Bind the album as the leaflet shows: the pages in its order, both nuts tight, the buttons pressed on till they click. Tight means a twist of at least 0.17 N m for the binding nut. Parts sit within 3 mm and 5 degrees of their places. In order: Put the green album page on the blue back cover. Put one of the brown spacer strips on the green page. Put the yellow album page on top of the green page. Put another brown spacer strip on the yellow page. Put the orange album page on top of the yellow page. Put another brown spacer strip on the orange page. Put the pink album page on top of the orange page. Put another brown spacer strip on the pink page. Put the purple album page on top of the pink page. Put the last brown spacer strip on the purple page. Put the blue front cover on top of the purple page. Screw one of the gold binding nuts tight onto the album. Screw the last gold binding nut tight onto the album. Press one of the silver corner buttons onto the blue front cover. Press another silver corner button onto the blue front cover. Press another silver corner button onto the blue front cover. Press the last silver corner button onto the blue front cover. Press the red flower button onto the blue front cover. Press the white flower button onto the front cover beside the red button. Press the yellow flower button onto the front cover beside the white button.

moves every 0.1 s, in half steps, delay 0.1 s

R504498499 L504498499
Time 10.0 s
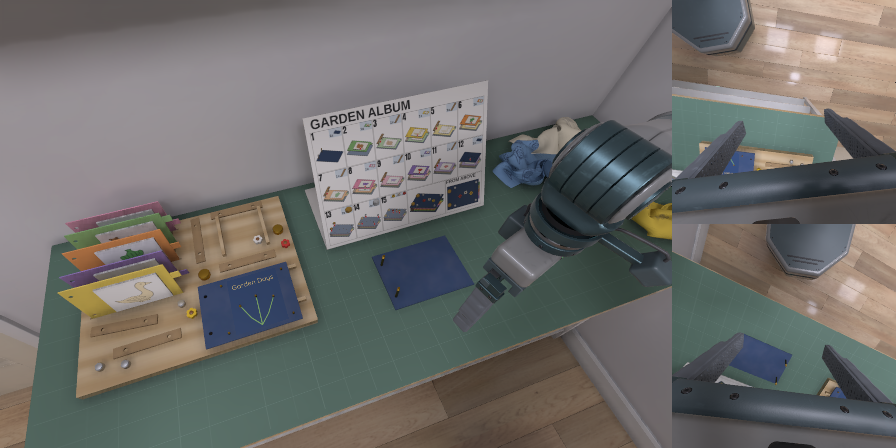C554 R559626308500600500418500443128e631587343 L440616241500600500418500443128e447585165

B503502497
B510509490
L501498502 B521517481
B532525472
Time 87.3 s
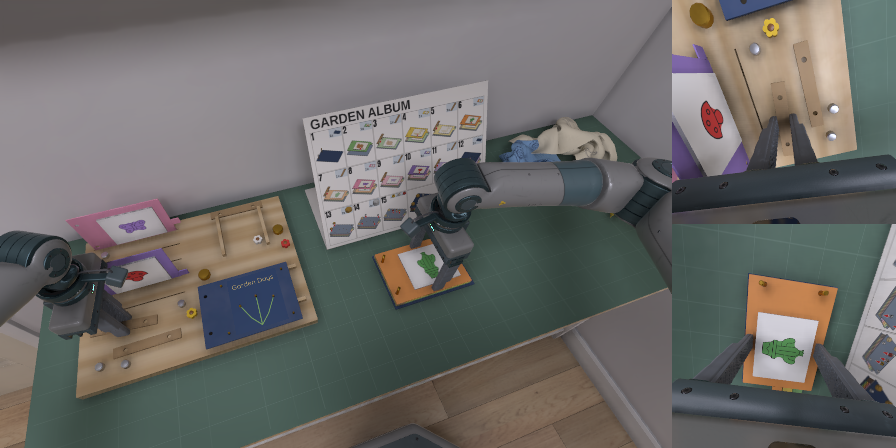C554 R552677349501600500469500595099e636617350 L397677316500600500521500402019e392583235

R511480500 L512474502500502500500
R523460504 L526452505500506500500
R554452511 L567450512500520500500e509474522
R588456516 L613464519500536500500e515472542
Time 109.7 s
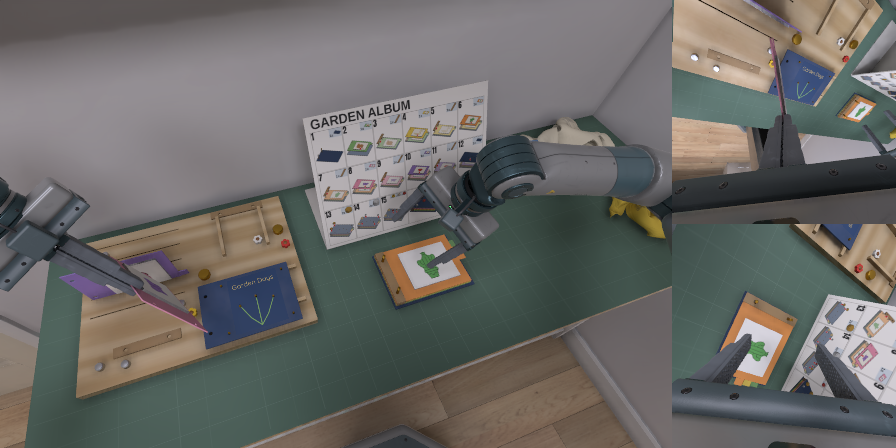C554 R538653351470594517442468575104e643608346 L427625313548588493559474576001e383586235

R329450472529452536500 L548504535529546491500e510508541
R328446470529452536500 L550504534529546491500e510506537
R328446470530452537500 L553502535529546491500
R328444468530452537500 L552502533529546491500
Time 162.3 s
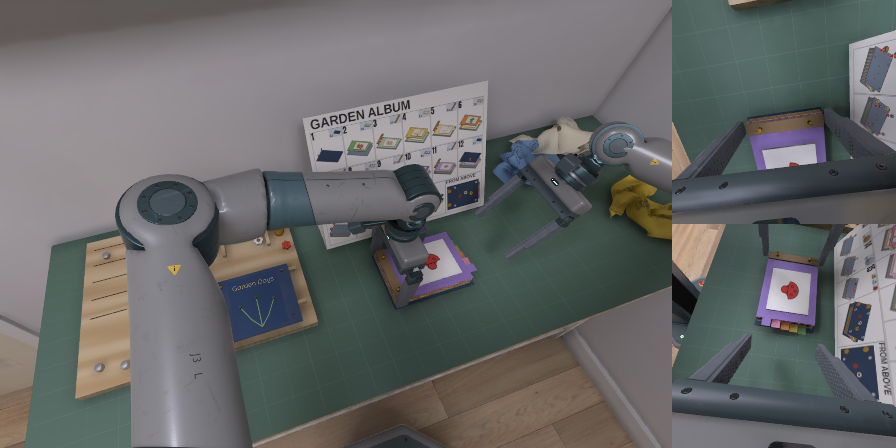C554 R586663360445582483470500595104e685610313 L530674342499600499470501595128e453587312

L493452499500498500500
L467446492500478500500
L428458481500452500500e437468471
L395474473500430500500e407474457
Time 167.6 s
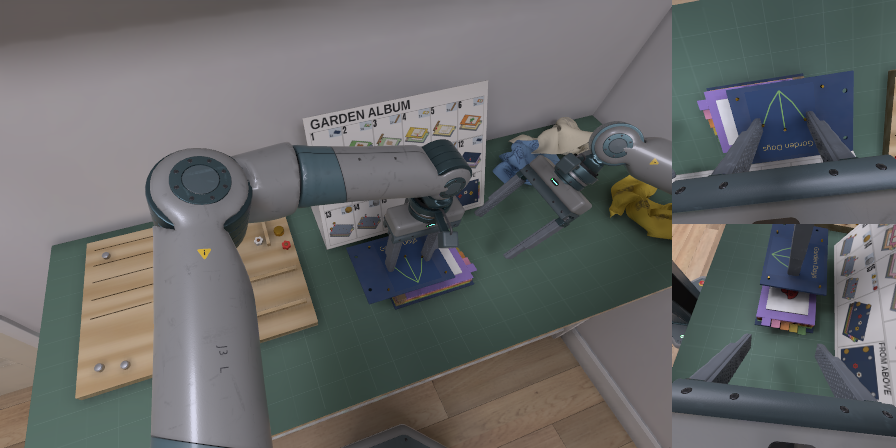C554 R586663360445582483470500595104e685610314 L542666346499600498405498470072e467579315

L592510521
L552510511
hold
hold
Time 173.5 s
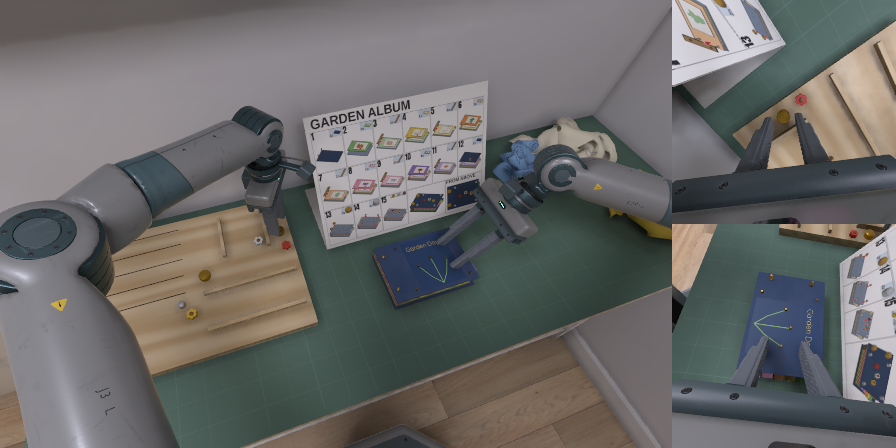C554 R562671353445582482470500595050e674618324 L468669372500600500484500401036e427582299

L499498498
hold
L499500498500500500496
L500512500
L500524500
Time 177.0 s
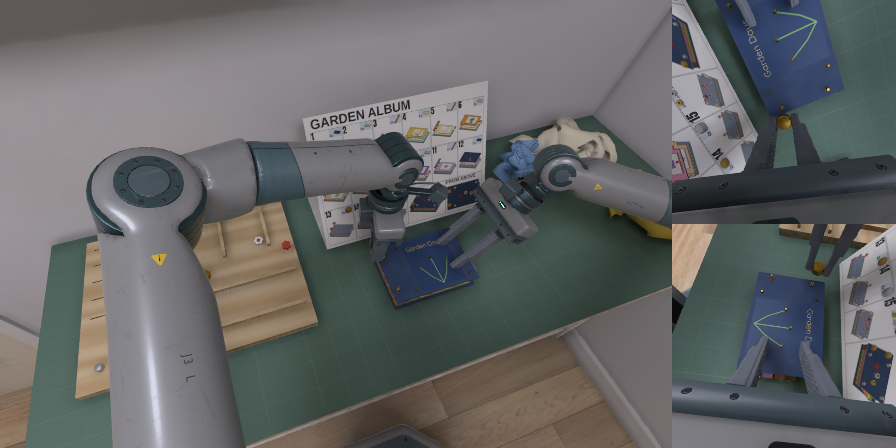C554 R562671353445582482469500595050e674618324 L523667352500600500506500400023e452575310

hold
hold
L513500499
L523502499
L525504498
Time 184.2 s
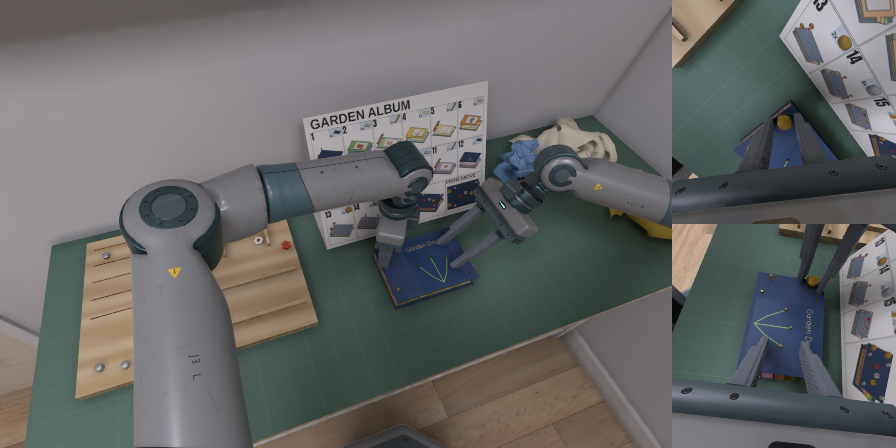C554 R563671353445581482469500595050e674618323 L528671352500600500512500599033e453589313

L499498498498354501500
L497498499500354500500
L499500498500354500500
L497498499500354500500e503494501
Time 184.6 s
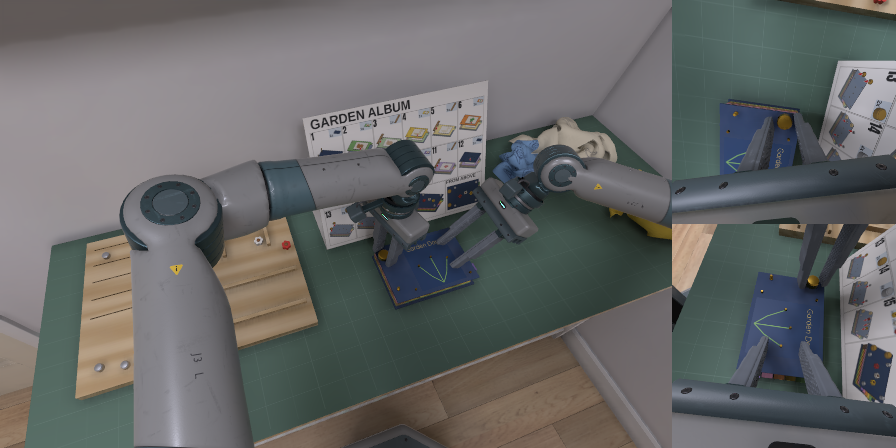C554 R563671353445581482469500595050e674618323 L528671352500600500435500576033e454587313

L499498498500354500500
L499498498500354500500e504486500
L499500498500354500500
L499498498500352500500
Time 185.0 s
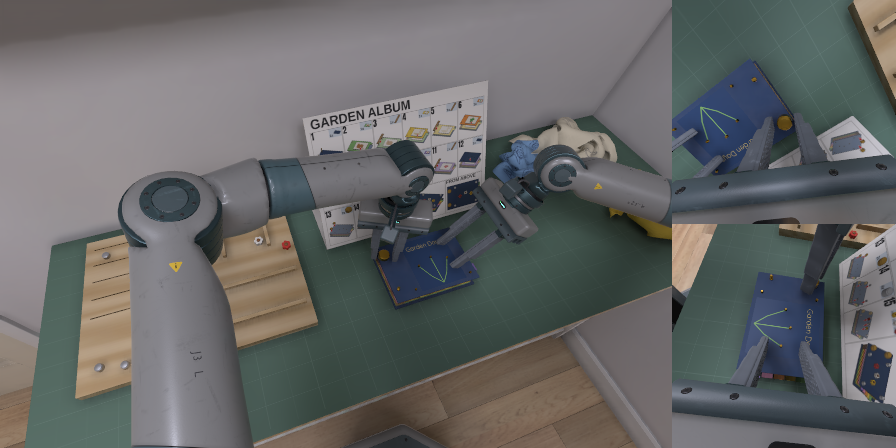C554 R563671353445581482469500595050e674617323 L528671352500600500400500504033e454586313

L499498498499350498500e504488500
L499498498499348498500
L499498498500348500500
L499498498500348500500e506484500
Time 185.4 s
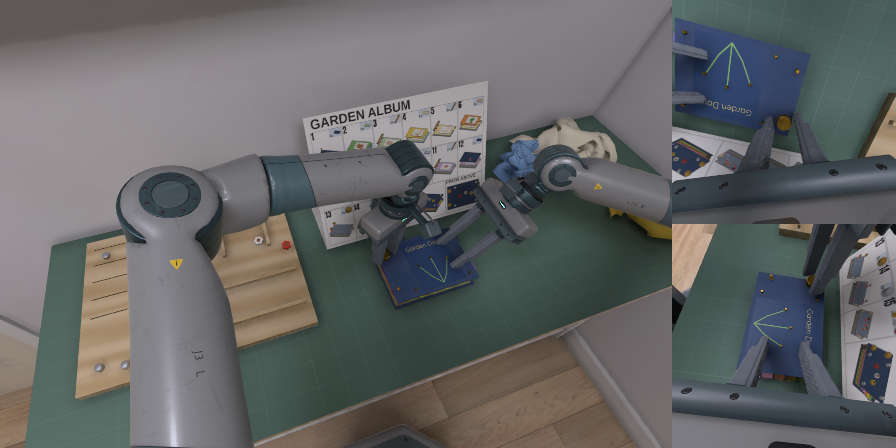C554 R563671353445581482469500595050e674618323 L528671352500600500431500428033e455584313

L499498498500356500500
L499498498500394500500
L499498496499448498479
L499498498500524500500
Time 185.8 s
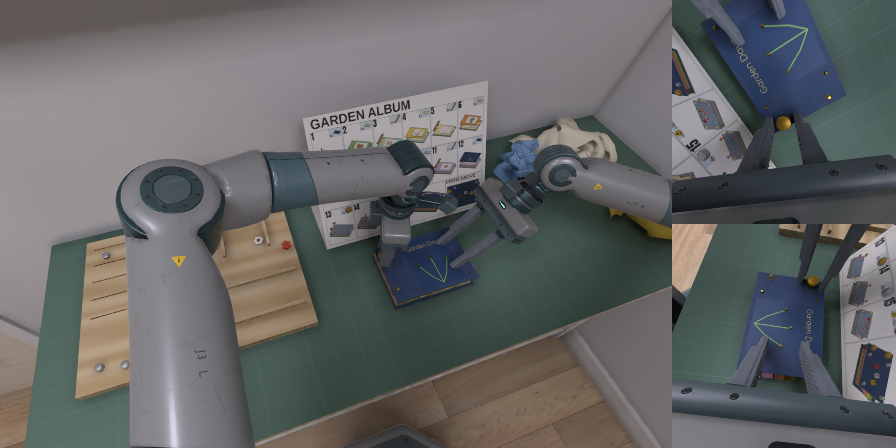C554 R562671353445581482469500595050e674618323 L528671352500600500497500400031e456581313

L499500498500586500500e498512501
L499500498500626500500
L499500498500640500500
L499500498500644500500e498516501
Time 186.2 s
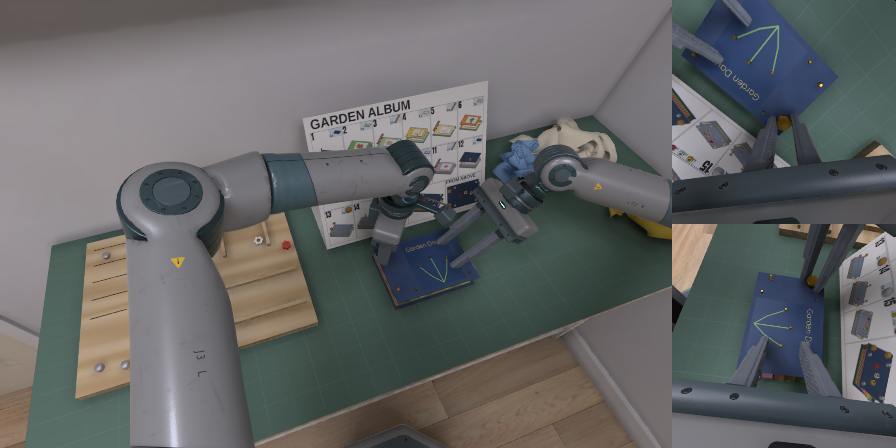C554 R562671353445581482469500595050e674618323 L528671352500600500455500411024e455582313

L499500498502646499500
L499500498502646499500
L499500498500646500500e498516501
L500500500500646500500
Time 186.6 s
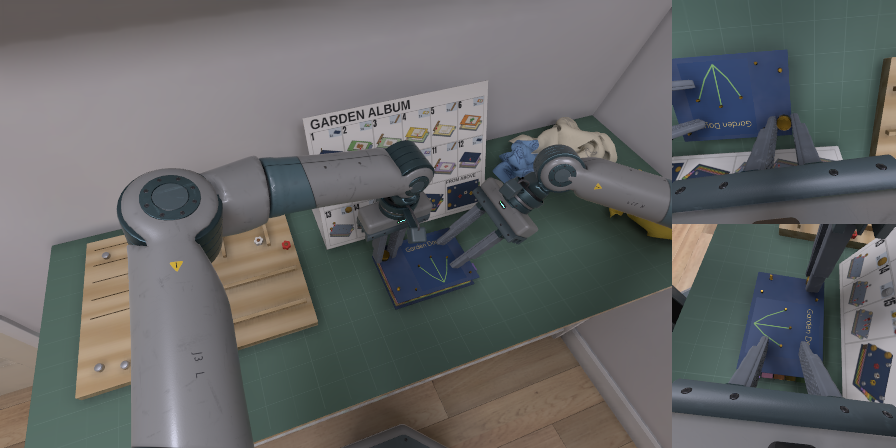C554 R562671353445581482469500595050e674618324 L528671352500600500404500472024e455585313

L500500500500646500500e500510500
L500500500501648497500
L500500500501648497500
L502500499501646497500e498512501
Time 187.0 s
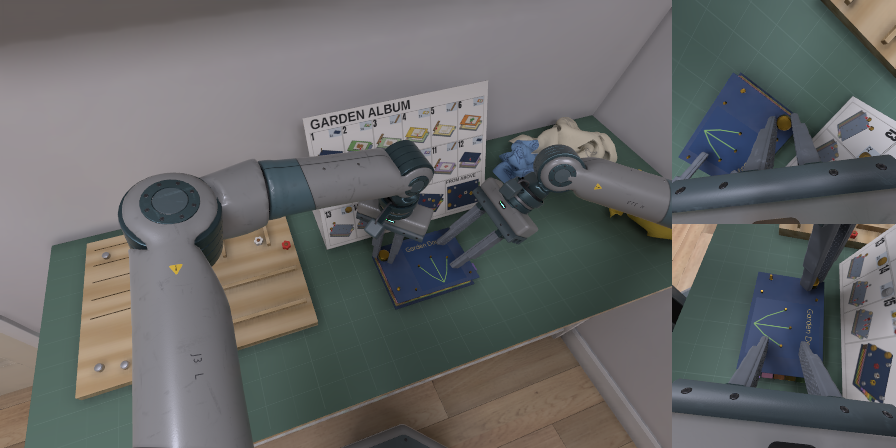C554 R562671353445582482469500595050e674618324 L528671352500600500415500552024e454586313

L502500499502646499500
L502500499502646499500
L501500497500646500500
L501500497499646498500e500508500
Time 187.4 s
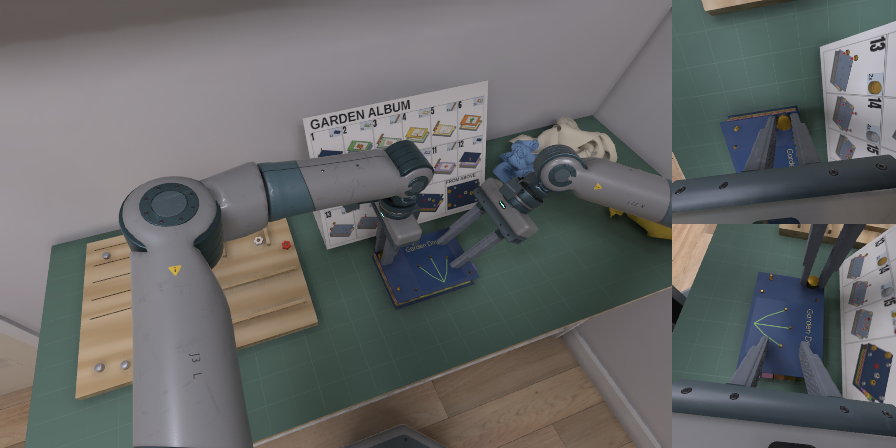C554 R563671353445582482469500595050e674618323 L528671352500600500480500598024e454588313

L501500497499646498500
L501500497499648498500
L501500497499648498500e500510500
L501500497499648498500
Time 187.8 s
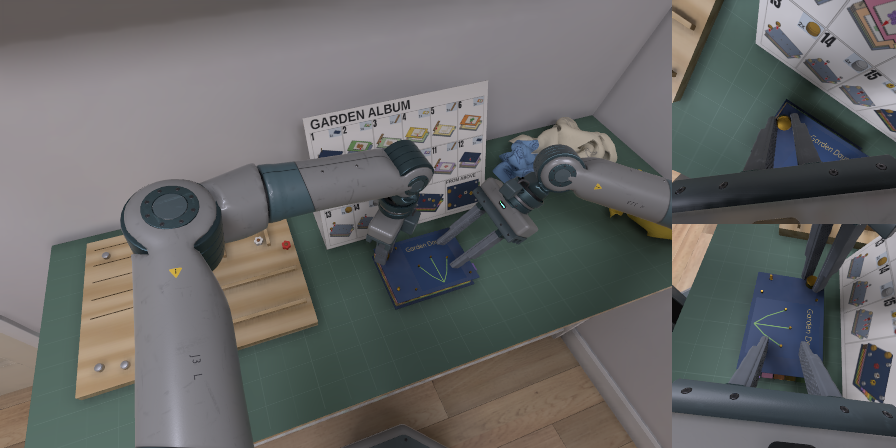C554 R563671353445581482469500595050e674618324 L528671352500600500559500581024e454589313

L500500496499646498500
L500500496502646499500e501512502
L500500496501646497500
R499506496 L500500496499646498500e500504500
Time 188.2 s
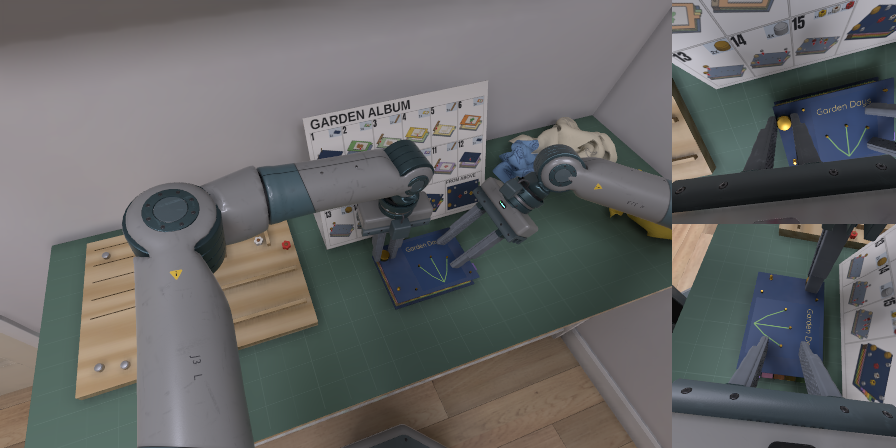C554 R563671353445581482469500595050e674619324 L528671352500600500599500511024e454591313

L500500496499646498500
L500500496500646500500
L499500496500614500500
L499500496500570500500
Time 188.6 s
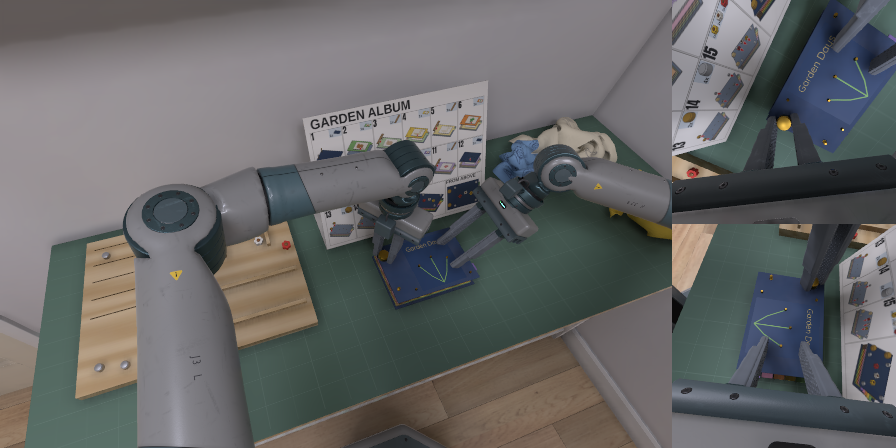C554 R563671353445581482469500595050e674618324 L528671352500600500576500435024e453591313

hold
hold
hold
hold
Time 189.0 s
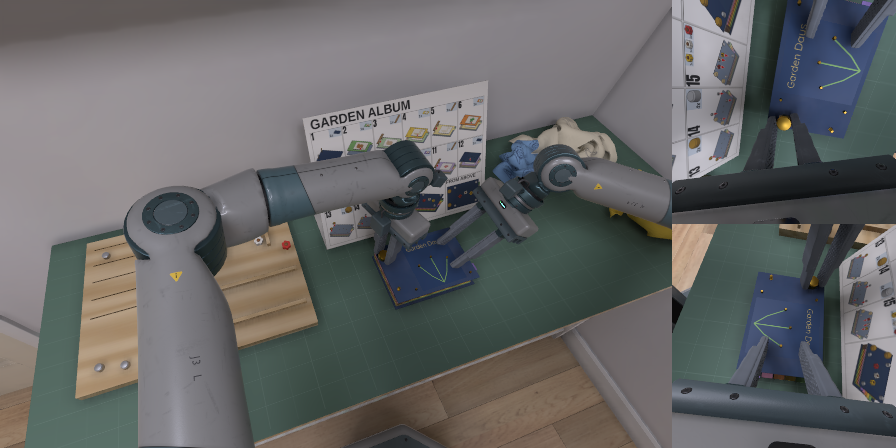C554 R563671353445581482469500595050e674618324 L528671352500600500561500420024e453592313

L499500496500452500515
L499500496500406500510
L499500498500370500500e503502501
L499498498500358500500
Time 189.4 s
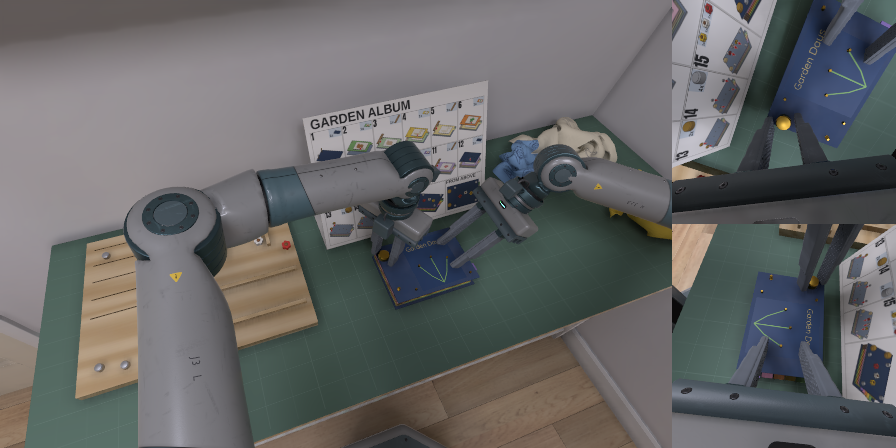C554 R563671353445582482469500595050e674618324 L528671352500600500581500442034e453593313

L499498498500354500500e502492499
L499498498500354500500
L497498499500354500500
L500496500500354500500e503494501
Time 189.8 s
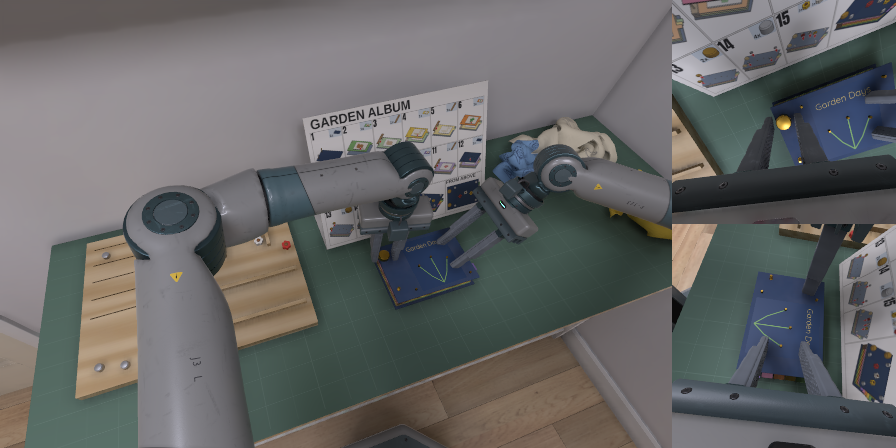C554 R563671353445582482469500595050e674619324 L528671352500600500598500519034e453592313

L499498498500354500500
L499498498500354500500e503494501
L499500498500354500500
L499500498500352500500e504490500
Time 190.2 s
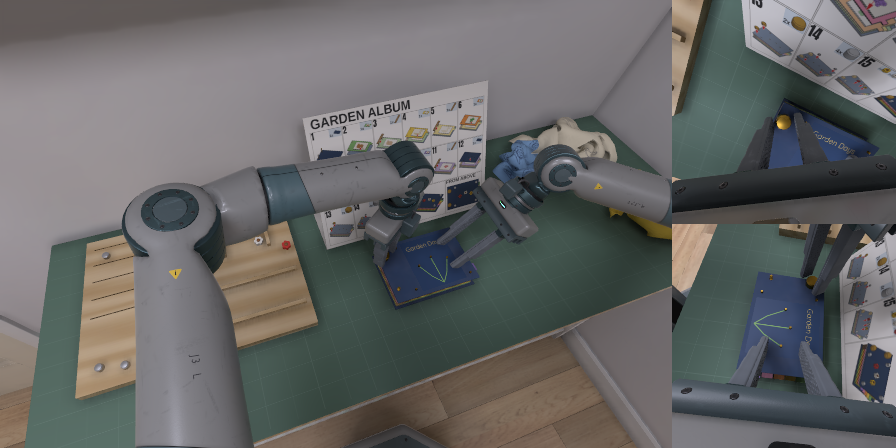C554 R563671353445582482469500595050e674618323 L528671352500600500552500585034e453591313

L499498498500352500500
L497498499500354500500
L499498498499354498500e503496501
L499498498497354499500
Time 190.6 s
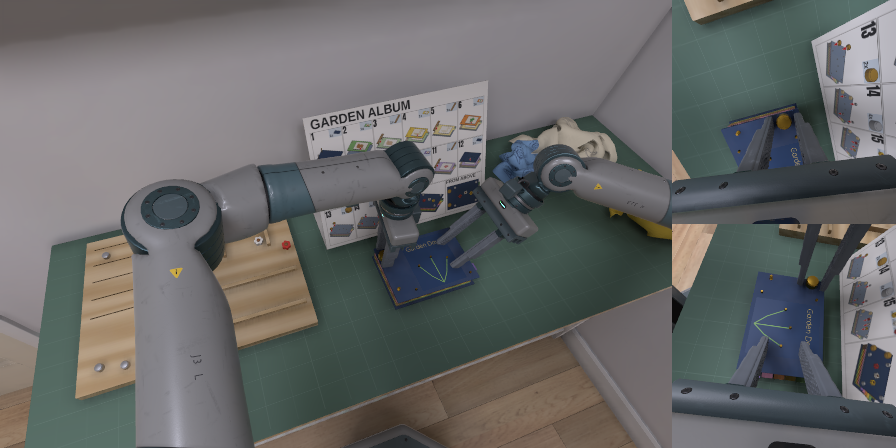C554 R563671353445582482469500595050e674618324 L528671352500600500472500596034e454589313

L499498496497354499500e504490500
L499500496498354501500
L497498499500354500500
L497498499500352500500
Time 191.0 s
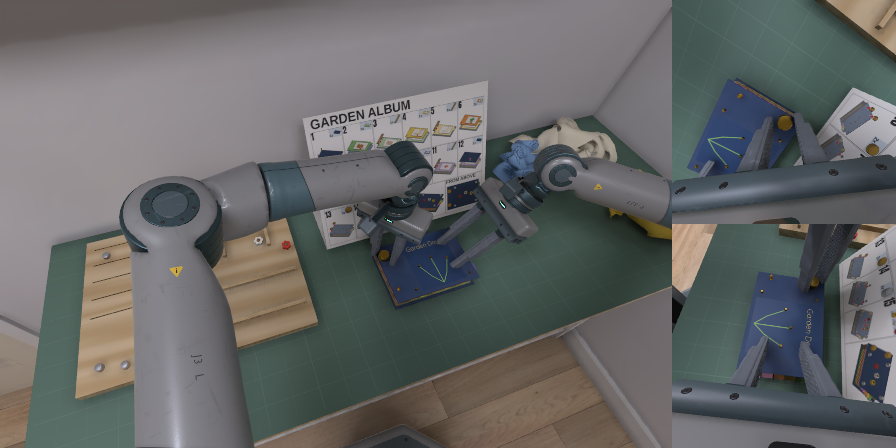C554 R563671353445582482469500595050e674619324 L528671352500600500410500545034e454588313

L499498498500352500500e504488500
L499498498498354501500
L499498498500354500500
L499498498500354500500
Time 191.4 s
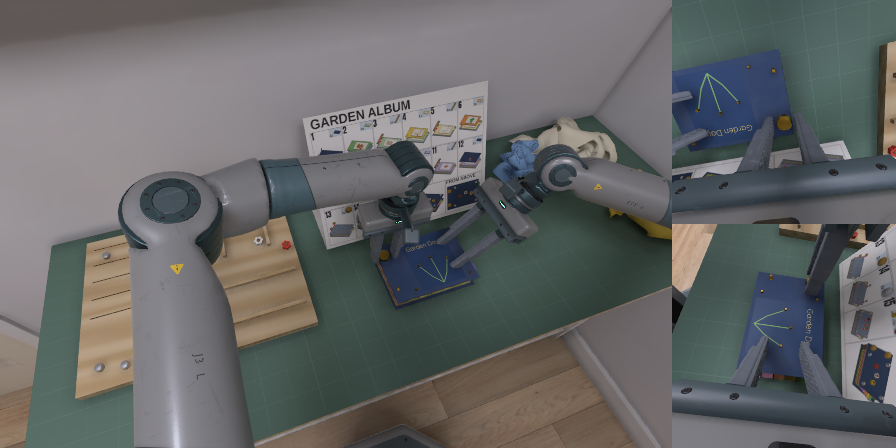C554 R563671353445582482469500595050e674619324 L528671352500600500407500464034e454586313

L499498498500354500500e504488500
L499498498500354500500
L499498498500354500500
L499500498500386500500e504492500
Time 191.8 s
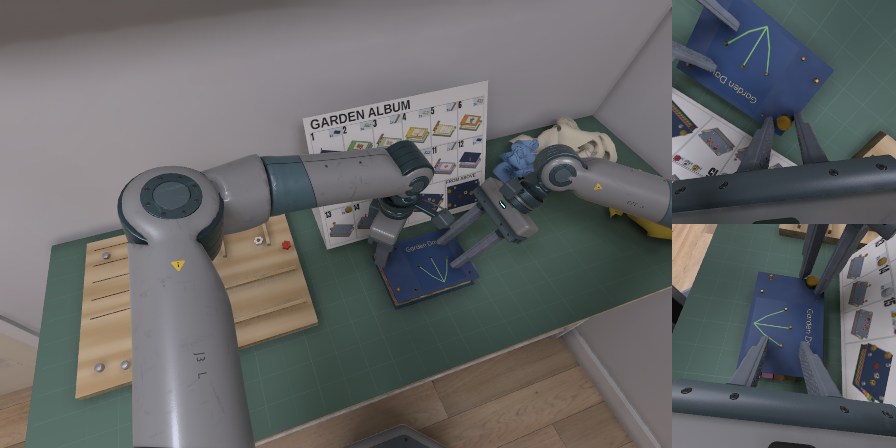C554 R563671353445582482469500595050e674619324 L528671352500600500464500407034e455584313

L499500498499432498479
L499498498500504500500
L499498498500570500500
L499498498500616500500e498514501
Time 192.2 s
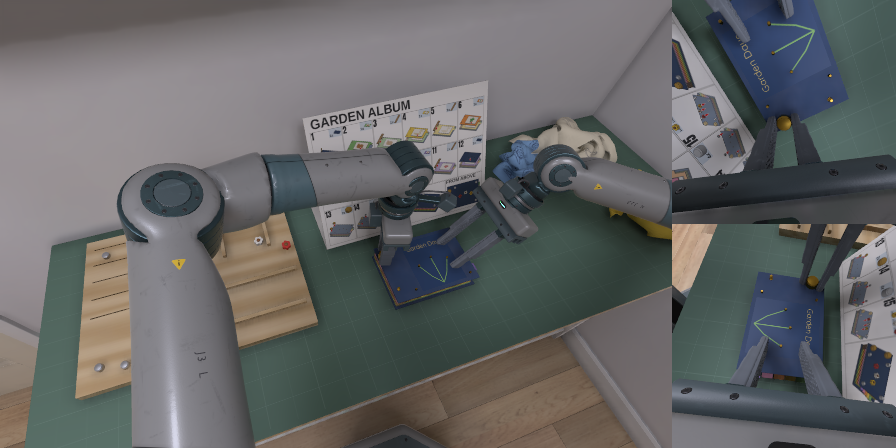C554 R563671353445582482469500595050e674618324 L528671352500600500495500400024e455583313

L499498498502638499500
L499498498502644499500
L499498498502646499500e498512501
L499498498502646499500
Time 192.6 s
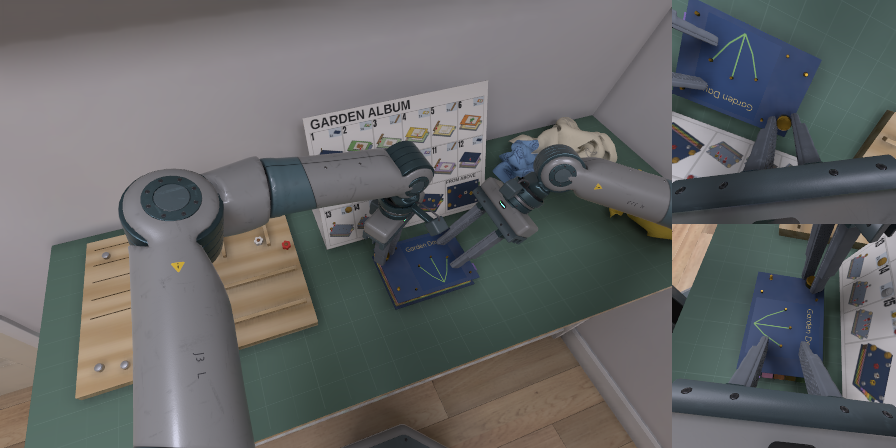C554 R563671353445582482469500595050e674618324 L528671352500600500428500431024e455585313

L499498498499646498500
L499498498499646498500e498516501
L499498498499646498500
L500498500501648497500
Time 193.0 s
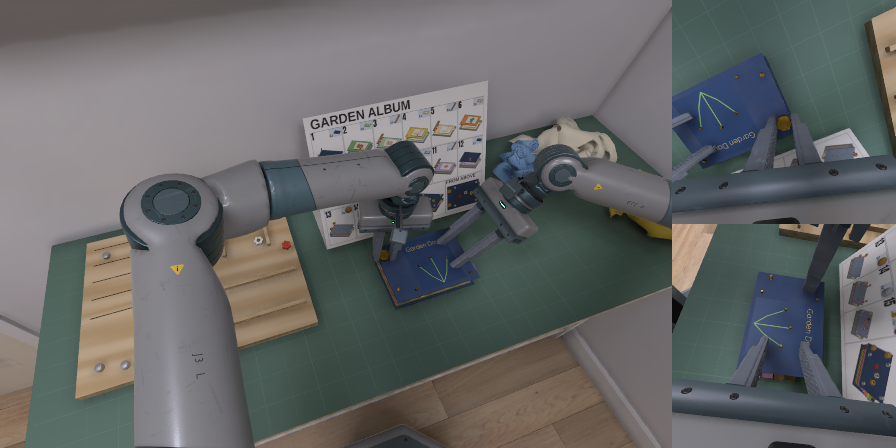C554 R563671353445582482469500595050e674618324 L528671352500600499400500506024e454587313

L500498500501648497500e498514501
L500498500501646497500
L502498499501646497500
L501498497501646497500e497510499
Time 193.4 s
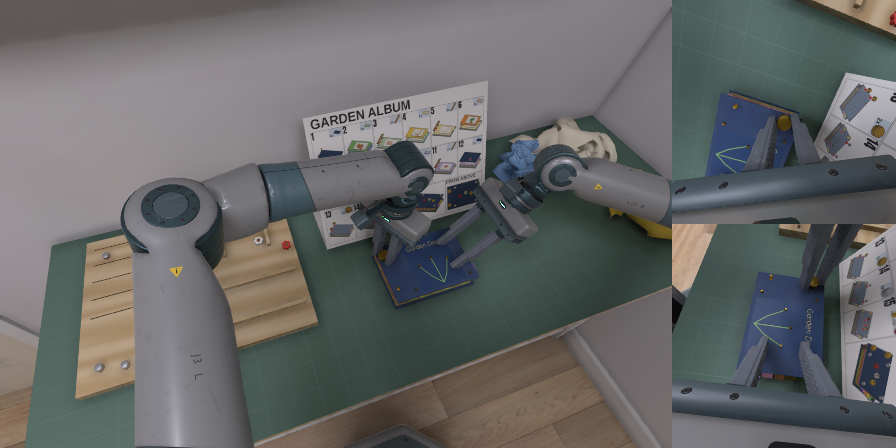C554 R563671353445582482469500595050e674618324 L528671352500600500437500578024e454589313

L501498497501646497500
L501498497499646498500
L501498497500646500500e500506500
L501498497502646499500
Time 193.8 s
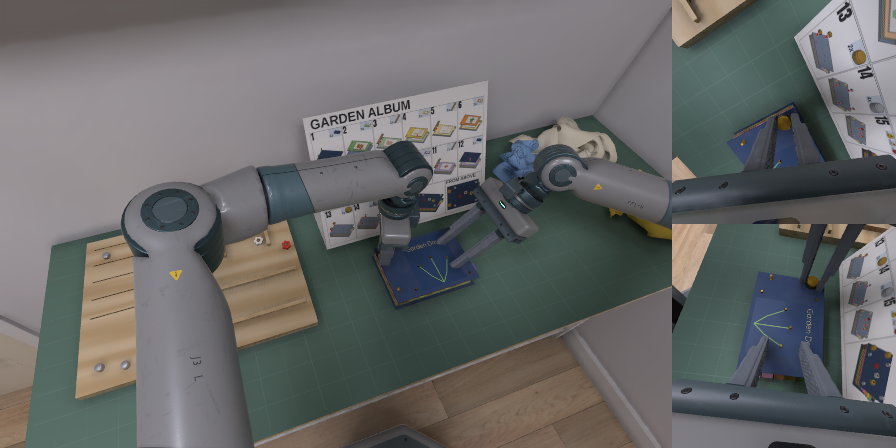C554 R563671353445582482470500595050e674619324 L528671352500600500515500599024e453590313

L501498497502648499500
L501498497502648499500e500508500
L501498497500648500500
L501498497499646498500
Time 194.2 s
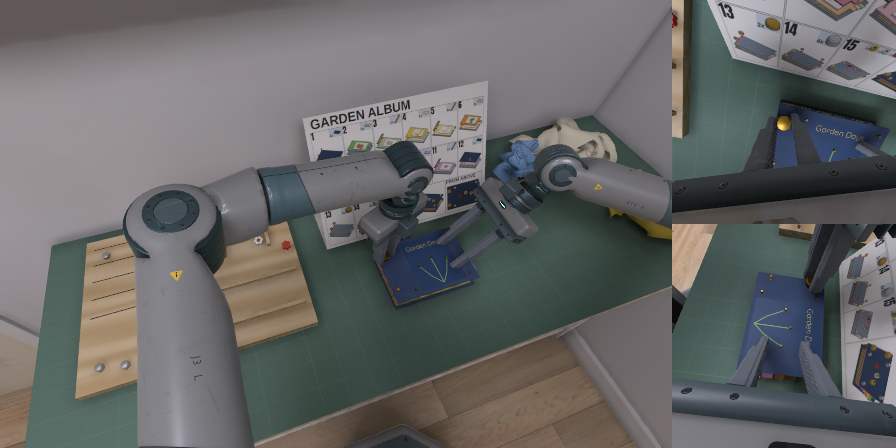C554 R563671353445582482469500595050e674619324 L528671352500600500583500556024e453591313

L501498497499646498500e500506500
L500498496499646498500
L500498496501646497500
L500498496501646497500e498510501
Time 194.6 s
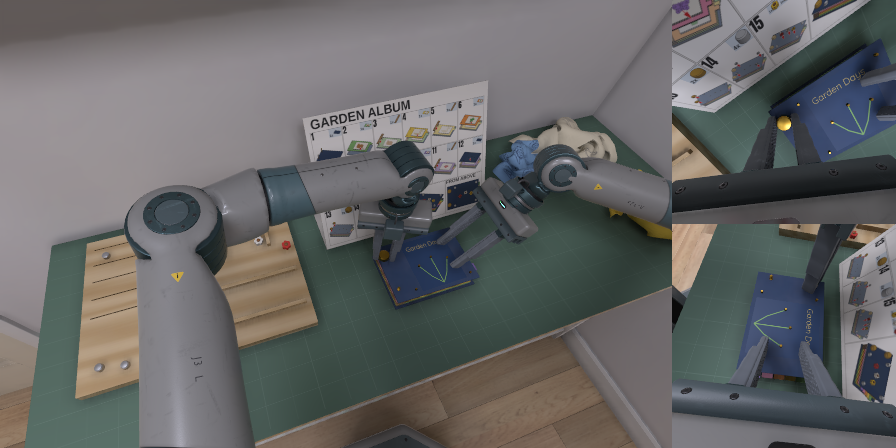C554 R563671353445582482469500595050e674619324 L528671352500600500597500477024e454592313

L499498496499626498500
L499498496500582500500
L499498498500540500500
hold
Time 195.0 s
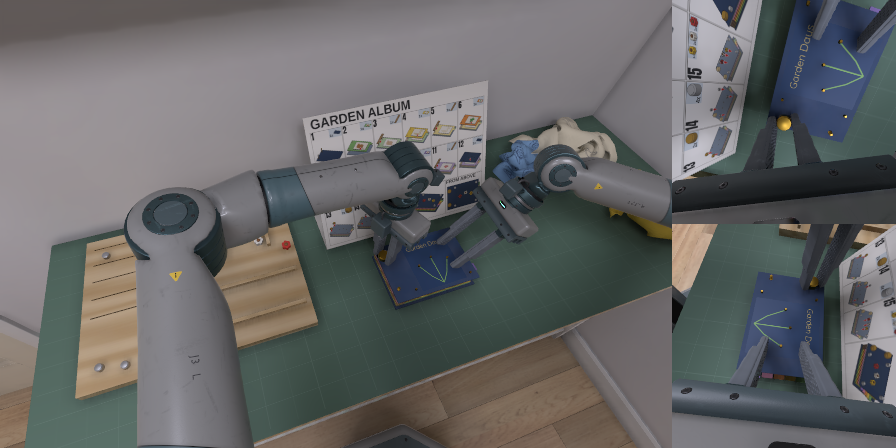C554 R563671353445581482469500595050e674618323 L528671352500600500564500423024e453593313

hold
hold
L499498498500454500515
L499498498499408498509
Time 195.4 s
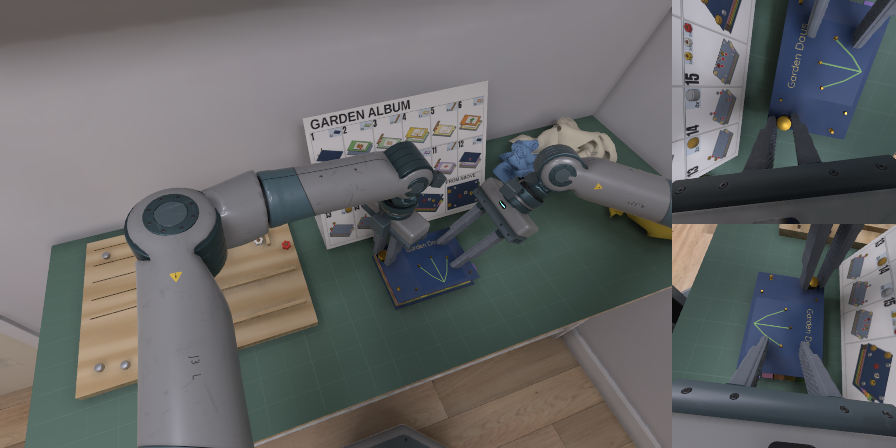C554 R563671353445582482469500595050e674618323 L528671352500600500562500422024e453593313

L499498496499370498500e500500500
L499500496500358500500
L499498498498356501500
L499498498498354501500e505500502
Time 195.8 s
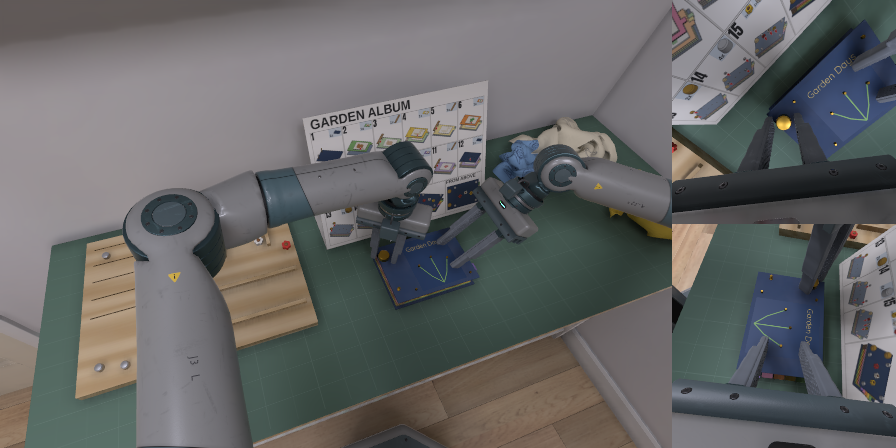C554 R563671353445582482469500595050e674618323 L528671352501600500598500479033e453593313

L497498499500354500500
Re497498503 L497498499500354500500e503496501
L499500498500354500500
L499500498500354500500
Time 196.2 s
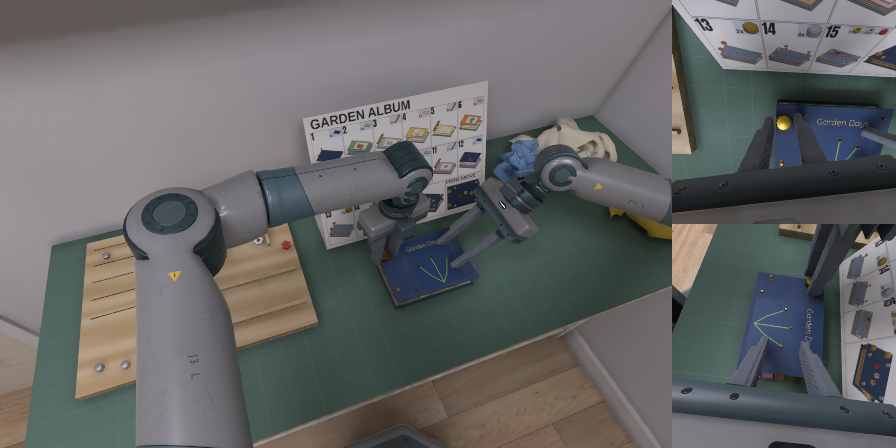C554 R563671353445581482469500595050e674617323 L528671352501600500582500557033e453593313

L499498498498354501500e505498502
Re496508501 L499498498498354501500
L499498498498354501500e504490500
L499500496500354500500
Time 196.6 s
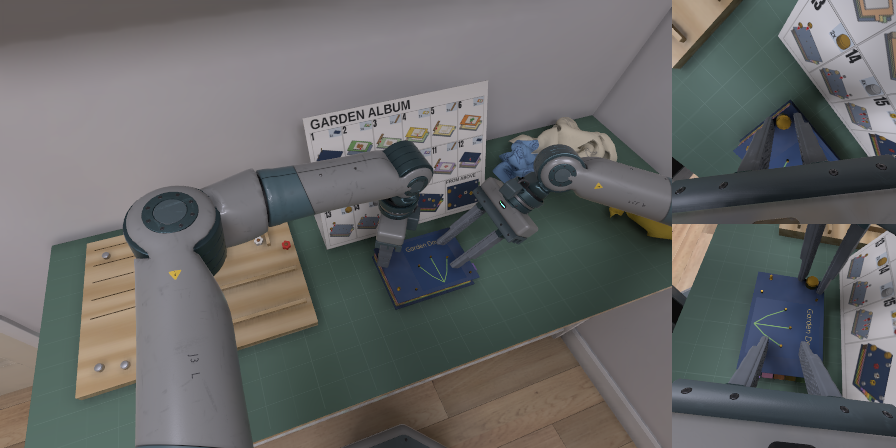C554 R563671353445582482469500595050e674616324 L528671352500600500513500599033e453592313

L497496499500354500500
L499496498500354500500
L499498498500354500500e500498500
L499500498498354501500
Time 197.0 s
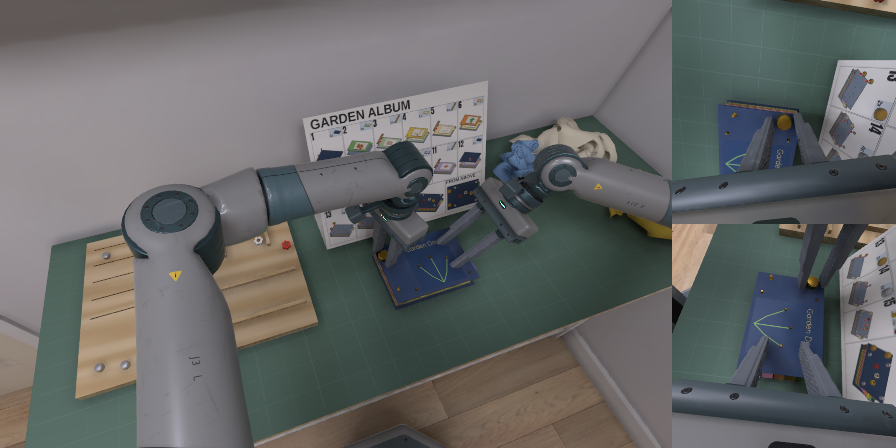C554 R563671353445582482469500595050e674618324 L528671352500600500436500577033e453591313

L499500498498354501500e505496502
Re496504501 L499500498498354501500
L499498498500354500500e502492499
L499500496500354500500
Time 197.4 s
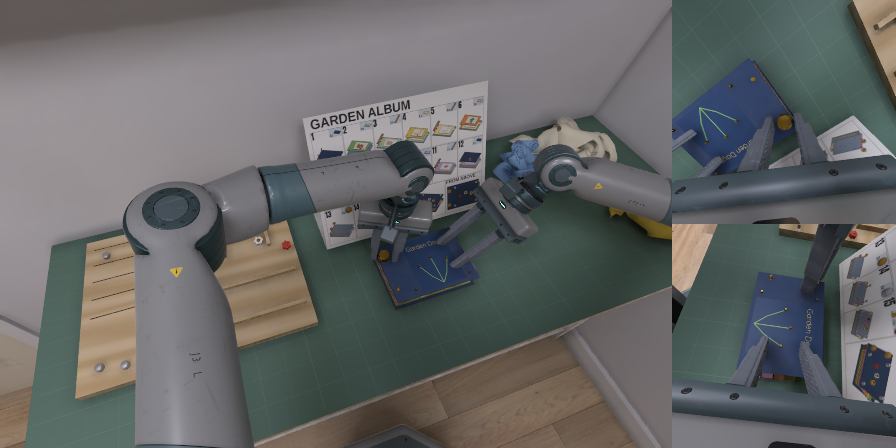C554 R562671353445581482469500595050e674617323 L528671352500600500400500505033e454590313

L499498498500354500500
L497496499500354500500
L499498498500354500500e503494501
L499498498500354500500
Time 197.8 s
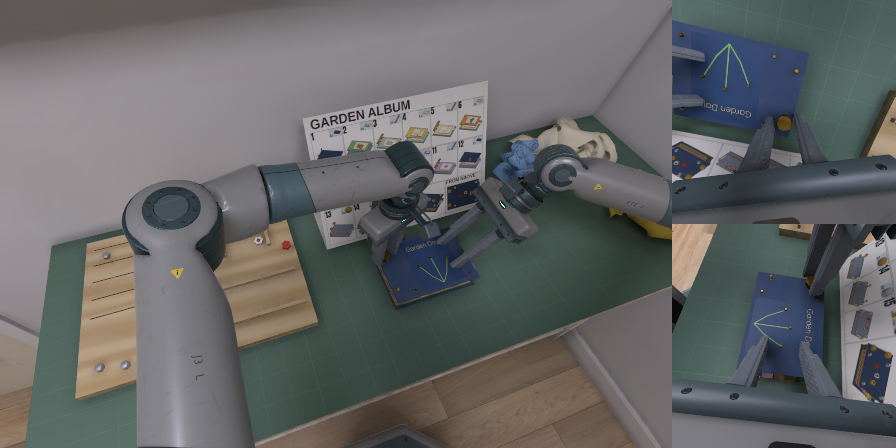C554 R562671353445582482469500595050e674618324 L528671352500600500429500430033e454590313

L499498498500356500500
L499500498500386500500e503498501
L499500498500432500479
L499498498500504500500
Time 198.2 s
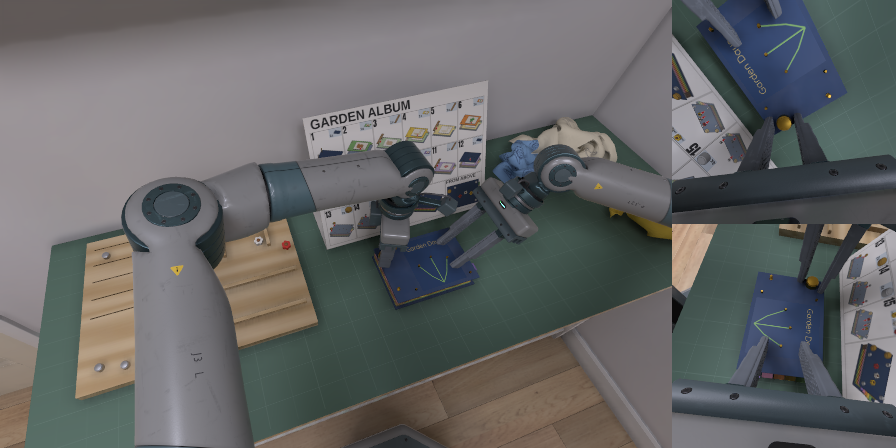C554 R562671353445581482469500595050e674617324 L528671352500600500495500400033e454589313

L499500498502570499500e503504501
L499500498501616497500
L499500498501638497500
L499500498500644500500e500508500
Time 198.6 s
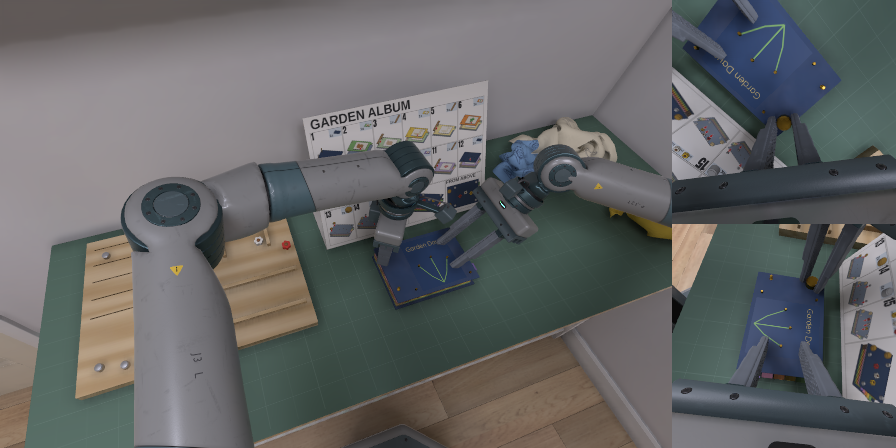C554 R562671353445581482469500595050e674617324 L528671352500600500461500408024e454588313

L499500498502646499500
L499500498502646499500
L499500498502646499500e500506500
L499500498502646499500
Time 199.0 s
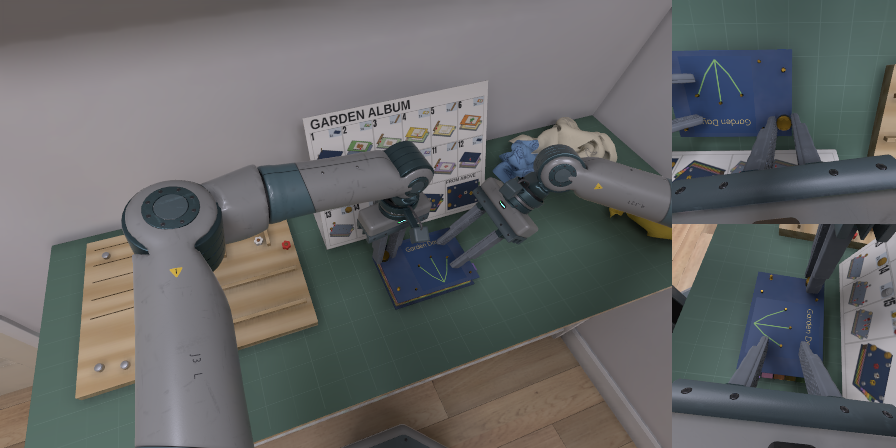C554 R562671353445582482469500595050e674617324 L528671352500600500406500466024e454590313

L500500500502648499500
L500500500499648498500
L500500500499648498500e500508500
L500500500499646498500
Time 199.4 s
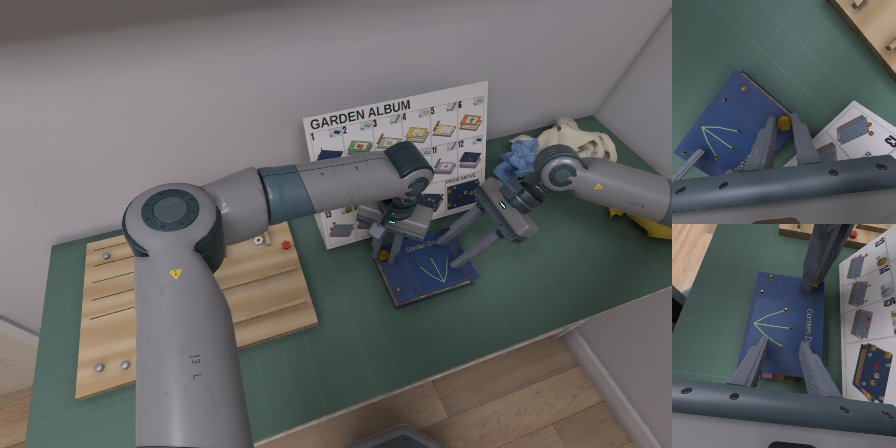C554 R562671353445582482469500595050e674618324 L528671352500600500412500547024e454591313

L502500499501646497500
L502500499501646497500e500506500
L501500497501646497500
L501500497501646497500
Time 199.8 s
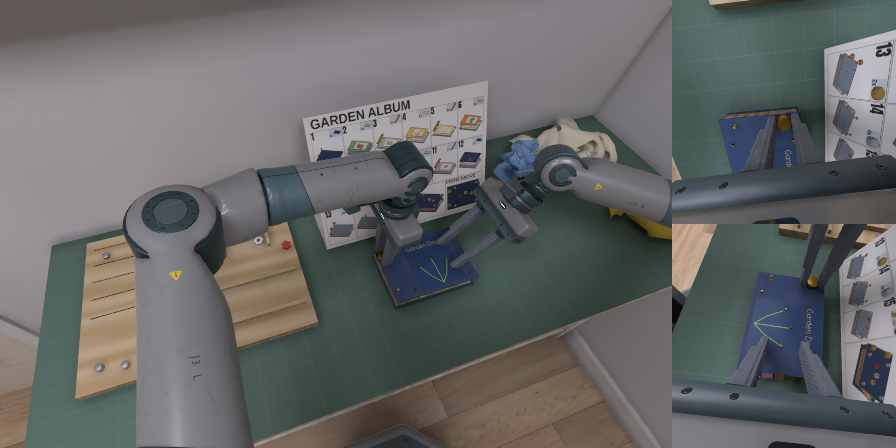C554 R562671353445582482469500595050e674618324 L528671352500600500475500597024e453591313

L501500497502646499500
L501500497502646499500e501506502
Re494498502 L501500497502648499500
L501500497502648499500
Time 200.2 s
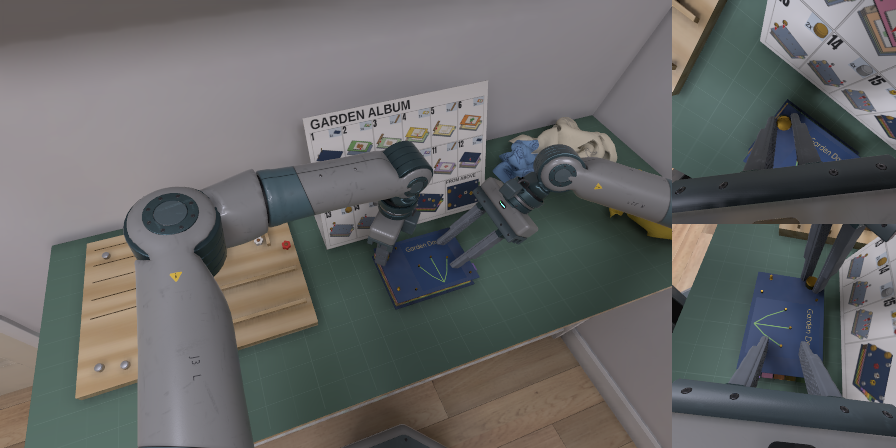C554 R562671353445582482469500595050e674618324 L528671352500600500554500584024e453593313

L501500497499648498500e503508501
L501500497499646498500
L501500497499646498500
Re497504503 L500500496501646497500e500504500
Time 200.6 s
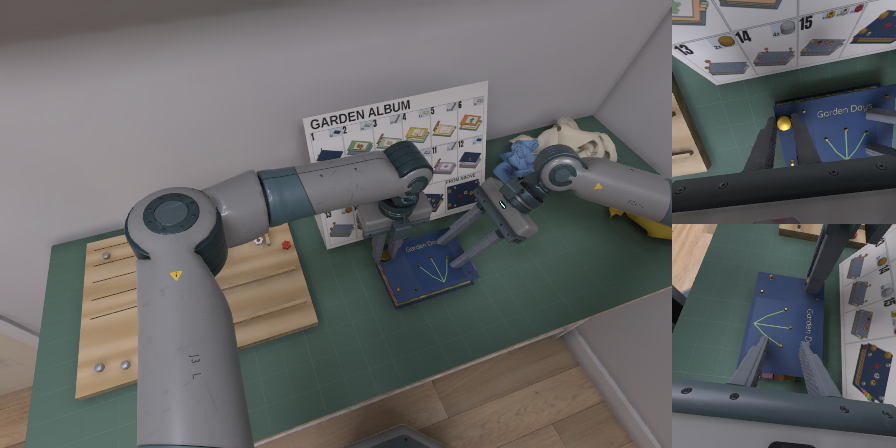C554 R562671353445581482469500595050e674617323 L528671352500600500599500517024e453593313

L500500496501646497500
L500500496501646497500
L499500496499626498500
L499500496500584500500
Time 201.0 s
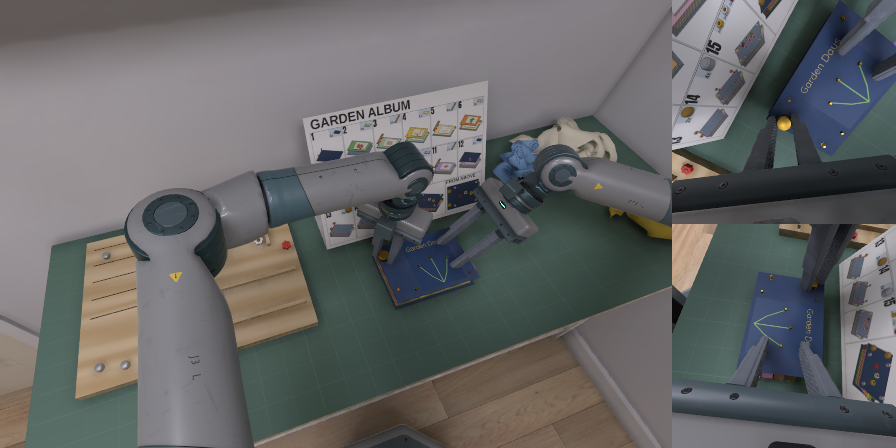C554 R562671353445581482469500595050e674617324 L528671352500600500579500439024e453593313

hold
hold
hold
hold
